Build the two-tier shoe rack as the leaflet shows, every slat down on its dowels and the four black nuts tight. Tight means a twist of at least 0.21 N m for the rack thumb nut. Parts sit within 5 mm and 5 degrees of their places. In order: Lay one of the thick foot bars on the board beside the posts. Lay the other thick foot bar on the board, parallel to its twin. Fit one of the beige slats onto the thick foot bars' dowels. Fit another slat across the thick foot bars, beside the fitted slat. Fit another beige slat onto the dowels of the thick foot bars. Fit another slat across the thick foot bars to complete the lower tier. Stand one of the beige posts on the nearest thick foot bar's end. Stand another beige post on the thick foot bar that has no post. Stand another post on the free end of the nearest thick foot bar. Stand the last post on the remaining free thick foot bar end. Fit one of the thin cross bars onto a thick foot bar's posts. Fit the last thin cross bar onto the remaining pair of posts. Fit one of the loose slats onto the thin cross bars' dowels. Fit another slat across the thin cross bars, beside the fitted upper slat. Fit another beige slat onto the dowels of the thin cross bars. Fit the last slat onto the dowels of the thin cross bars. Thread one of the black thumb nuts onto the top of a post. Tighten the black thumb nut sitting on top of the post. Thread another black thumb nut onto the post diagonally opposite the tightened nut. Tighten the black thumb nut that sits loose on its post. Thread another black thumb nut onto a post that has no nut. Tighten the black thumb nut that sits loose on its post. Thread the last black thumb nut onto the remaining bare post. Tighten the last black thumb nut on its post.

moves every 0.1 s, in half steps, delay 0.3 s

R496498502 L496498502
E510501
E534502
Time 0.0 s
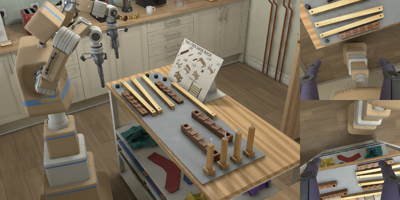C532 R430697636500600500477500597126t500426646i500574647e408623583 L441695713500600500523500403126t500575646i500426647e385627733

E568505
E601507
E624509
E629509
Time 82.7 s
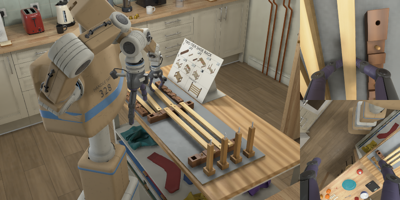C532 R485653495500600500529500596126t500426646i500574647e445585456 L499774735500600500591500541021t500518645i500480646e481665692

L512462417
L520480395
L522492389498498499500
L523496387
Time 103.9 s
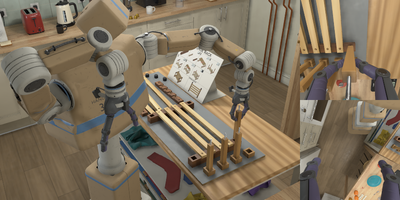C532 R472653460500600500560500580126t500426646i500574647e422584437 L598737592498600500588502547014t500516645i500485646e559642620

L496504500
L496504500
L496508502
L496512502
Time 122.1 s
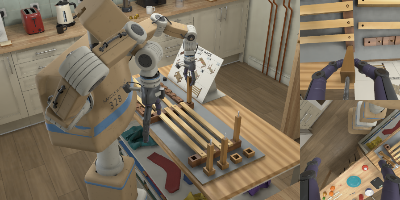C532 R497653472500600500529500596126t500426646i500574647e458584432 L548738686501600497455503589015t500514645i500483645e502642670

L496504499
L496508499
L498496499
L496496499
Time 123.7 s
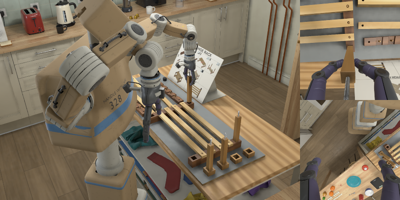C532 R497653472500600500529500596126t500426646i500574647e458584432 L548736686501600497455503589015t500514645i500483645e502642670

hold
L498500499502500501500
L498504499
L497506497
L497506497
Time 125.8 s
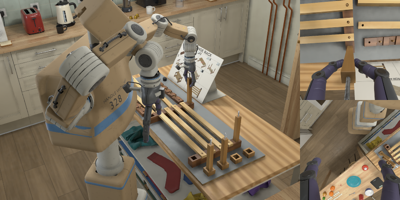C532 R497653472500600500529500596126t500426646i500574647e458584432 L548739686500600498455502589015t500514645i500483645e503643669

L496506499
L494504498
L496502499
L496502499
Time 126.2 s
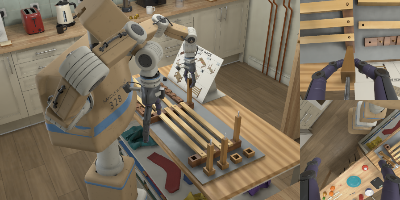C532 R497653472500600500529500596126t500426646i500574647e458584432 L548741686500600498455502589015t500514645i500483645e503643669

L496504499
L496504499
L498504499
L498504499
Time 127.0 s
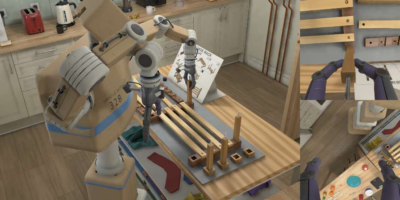C532 R497653472500600500529500596126t500426646i500574647e458584432 L548744686500600498455502589015t500514645i500483645e505644668

hold
hold
L498498499
hold
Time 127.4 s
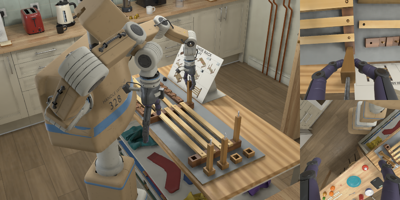C532 R496653471500600500529500596126t500426646i500574647e458584432 L548745686501600498455502589014t500514645i500483645e505645668

hold
L496498499
L496496499
hold
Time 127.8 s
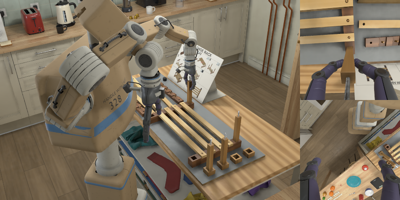C532 R497653472500600500529500596126t500426646i500574647e458584433 L548745686500600498455502589014t500514645i500483645e505645668

hold
L497496497
hold
L496496499
hold
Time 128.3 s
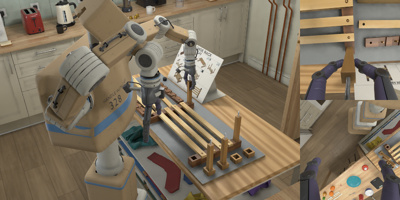C532 R497653472500600500529500596126t500426646i500574647e458584432 L548745686500600498455502589015t500514645i500483645e505645668

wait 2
Lt500483493i500527487
Lt500498499i500503499
Lt500502500i500498500
Lt500504500i500496500
Lt500508500i500494500
Lt500509500i500493500
Lt500506501i500496501
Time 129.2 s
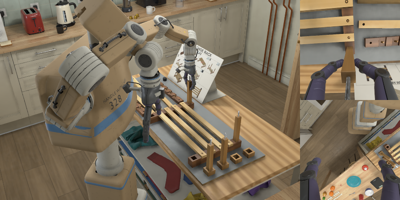C532 R497653472500600500529500596126t500426646i500574647e458584432 L548744686500600498455502589018t500516645i500481646e505644668

Li500499501
L491498495
L481502489
L467502473500502500500
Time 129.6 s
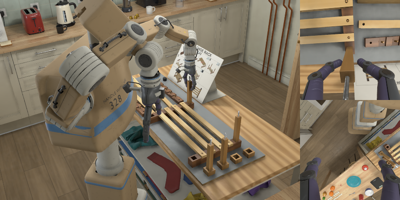C532 R497653472500600500529500596126t500426646i500574647e458584432 L548745686500600498455502589033t500525646i500475646e505645668

L459496449500508500500
L465488426500518500500
L487482406500528500500
L504480393500534500500
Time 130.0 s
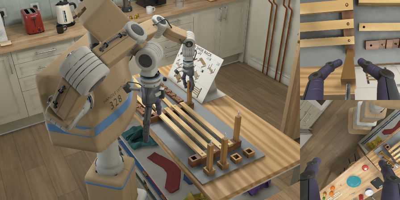C532 R497653472500600500529500596126t500426646i500574647e458584432 L545745684500600498455502589033t500525646i500475647e501644670

L513480390498536499500
L513480390497536501500
L512478390499536502500
L512478390500534500500
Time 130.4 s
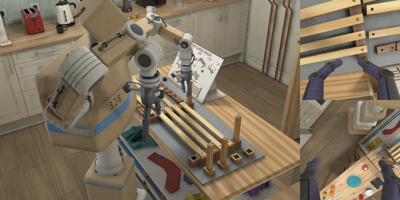C532 R496653472500600500529500596126t500426646i500574647e458584432 L541743666500600499472501596033t500525646i500475647e497642672

L509480391500534500500
L512480390500536500500e564496457
L512478390500536500500e567492449
L513478392500536500500e570492440
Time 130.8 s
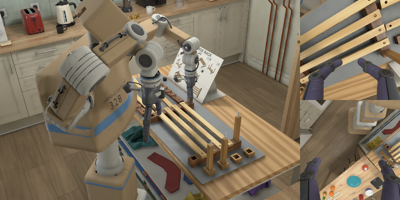C532 R497653472500600500529500596126t500426646i500574647e458584432 L545739643500600499497501600033t500525646i500475647e505642668

L511480391500536500500
L511480391500534500500
L510478393498534499500
L512478390498536499500e558486414
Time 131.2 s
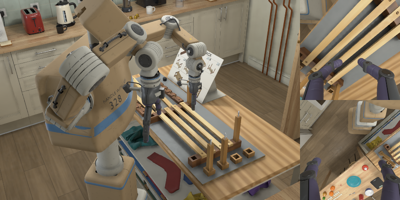C532 R497653472500600500529500596126t500426646i500574647e458584432 L548735620500600499524501597033t500525646i500475647e519641658

L511478391500536500500e555474405
L511478391500536500500e546474400
L512478390500536500500e539476397
L511480391500534500500e529474394
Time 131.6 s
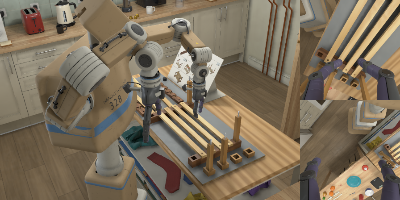C532 R497653472500600500529500596126t500426646i500574647e458584433 L551732597500600499548501588033t500525646i500475647e531640642

L512480394500534500500e520476390
L512480394500534500500e511488391
L512482394501536498500e504496393
L508486405499532497500e496498403
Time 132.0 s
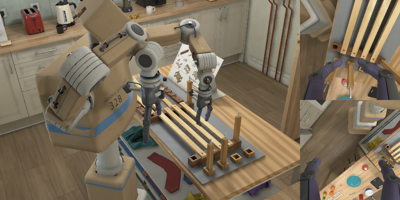C532 R497653471500600500529500596126t500426646i500574647e458584432 L554728574500600500569500573033t500525646i500475647e539634620

L507494426498524499500e492500421
L503498455498514499500
L500500483
L498498499
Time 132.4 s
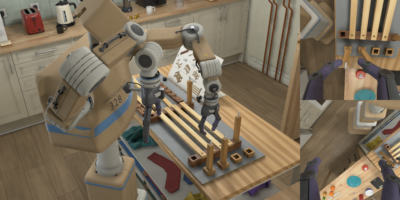C532 R497653471500600500529500596126t500426646i500574647e458584432 L557725553500600500585500553033t500525646i500475647e540632598

hold
hold
hold
hold
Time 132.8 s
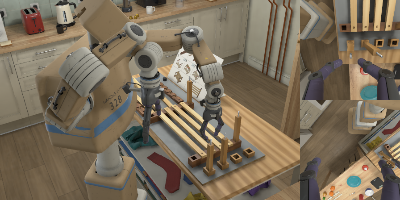C532 R496653471500600500529500596126t500426646i500574647e458584432 L557725546500600500588500548033t500525646i500475647e539632592

L498498506
hold
hold
L499498502
hold
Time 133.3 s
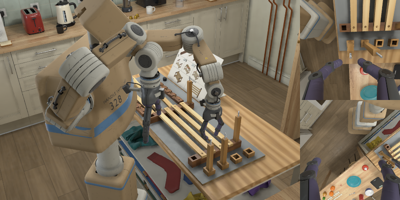C532 R497653471500600500529500596126t500426646i500574647e458584432 L557725547500600500588500548033t500525646i500475647e540632592

L497500501500502500500
L497508503
L497520503
L497528501
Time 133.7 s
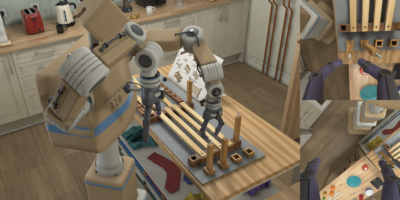C532 R497653471500600500529500596126t500426646i500574647e458584432 L558725547500600500588500548033t500525646i500475647e540632593

L497530501
L497530501
L496530501
L497530501
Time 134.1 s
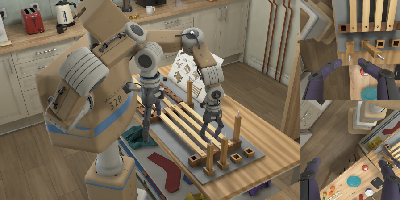C532 R497653471500600500529500596126t500426646i500574647e458584432 L558729547499600500588501547033t500525646i500475647e540635592

L497530503
L497530503
L497530501
L497528501
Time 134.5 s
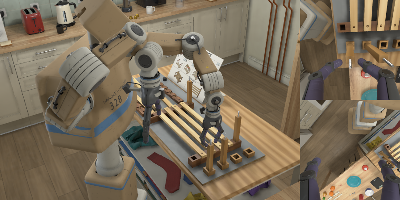C532 R497653471500600500529500596126t500426646i500574647e458584432 L558736547499600500588501547033t500525646i500475647e539640591

L497530501
L497528501
L497526503
L497516503
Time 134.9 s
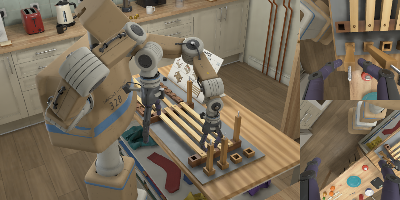C532 R497653471500600500529500596126t500426646i500574647e458584432 L558743547499600500588501547033t500525646i500475647e539644589

hold
L497498501
hold
Lt500495500i500505500
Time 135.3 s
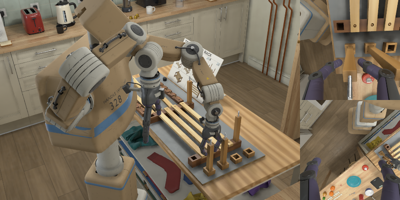C532 R497653471500600500529500596126t500426646i500574647e458584432 L558749547500600500588501547033t500525646i500475647e538648588

Lt500494500
Lt500494500i500505500
Lt500494500i500505500
Lt500494500i500505500
Lt500494500i500505500
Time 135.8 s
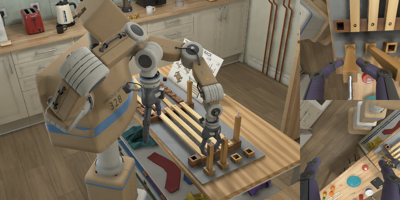C532 R497653471500600500529500596126t500426646i500574647e458584432 L558749547500600500588500547025t500521646i500479647e538648588

Lt500494498i500508497
Lt500483491i500527487
Lt500472483i500542474
Lt500469480i500545469
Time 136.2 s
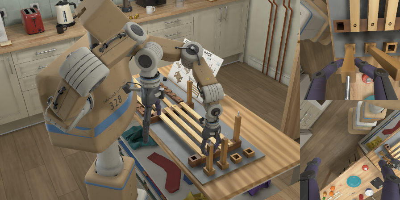C532 R497653471500600500529500596126t500426646i500574647e458584432 L558749547500600500588500547018t500516647i500481647e538648588

Lt500469482
L497486503
L497472503i500546470
L497450503
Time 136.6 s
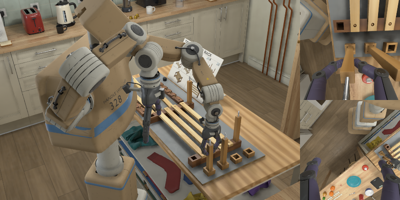C532 R497653471500600500529500596126t500426646i500574647e458584432 L558749547500600500588500547015t500514645i500482646e538648588

L494430506
L472430524e508448537
L449444548
L436472562
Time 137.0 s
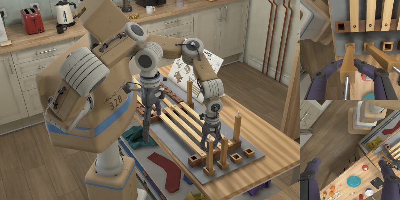C532 R497653471500600500529500596126t500426646i500574647e458584432 L557742547500600500588500547014t500514645i500482646e539645590

L432494565
L444510550
L464516530
L482512515
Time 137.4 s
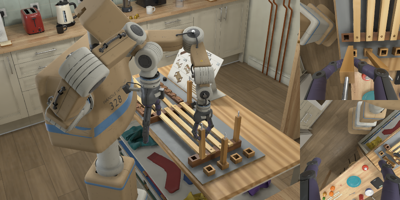C532 R496653471500600500529500596126t500426646i500574647e458584432 L547733557501600499588500547014t500514645i500482646e541637601

hold
hold
hold
hold
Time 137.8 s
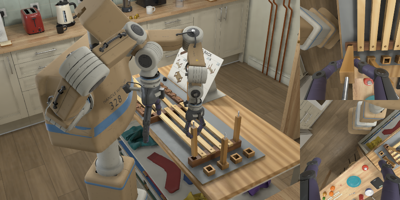C532 R497653471500600500529500596126t500426646i500574647e458584432 L541736562500600500588500547014t500514645i500482646e541639608

L500500500499500504500
L504504501497500508500
L504508501495498507500
L501508503
L497508501500500500500
